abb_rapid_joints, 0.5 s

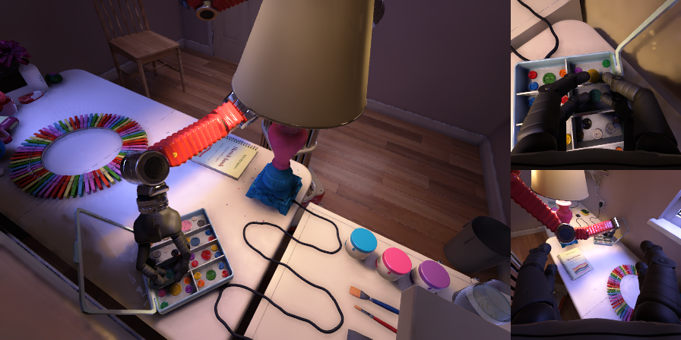R joints 57 31 -30 106 108 -77 42, 475 -27 1142, -9 93 -36, 96 17 21, 126, tips 18 -74 147, 18 74 147, -18 74 147, -18 -74 147. L joints 47 -3 46 67 -63 -73 145, 549 593 773, -3 63 -78, 100 4 0, 17, tips 18 16 147, 18 -17 147, -18 -16 146, -18 16 147. Torso joints 421. Camera 466 819 1336, -25 -63 -74, -96 28 8
T_ROB_R: MoveAbsJ [56.8,31.2,-29.6,105.7,108.4,-77.2,41.7], vmax, fine, tool0;
T_ROB_R: g_MoveTo 126.1;
T_ROB_R: Set_thumb [18.4,-73.8,146.7];
T_ROB_R: Set_index [18.4,73.6,146.7];
T_ROB_R: Set_middle [-18.4,73.6,146.7];
T_ROB_R: Set_ring [-18.4,-73.6,146.7];
T_ROB_L: MoveAbsJ [47.0,-3.1,46.4,66.6,-63.2,-73.2,144.9], vmax, fine, tool0;
T_ROB_L: g_MoveTo 17.1;
T_ROB_L: Set_thumb [18.4,16.5,146.7];
T_ROB_L: Set_index [18.4,-16.6,146.8];
T_ROB_L: Set_middle [-18.4,-16.4,146.4];
T_ROB_L: Set_ring [-18.4,16.3,146.9];
Set_torso [421.5];

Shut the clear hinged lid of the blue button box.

T_ROB_L: MoveAbsJ [50.6,-4.0,40.4,72.0,-65.3,-80.1,141.3], vmax, fine, tool0;
T_ROB_L: g_MoveTo 37.8;
T_ROB_L: Set_thumb [18.4,26.6,146.7];
T_ROB_L: Set_index [18.4,-26.4,146.8];
T_ROB_L: Set_middle [-18.4,-28.1,147.2];
T_ROB_L: Set_ring [-18.4,27.4,146.7];
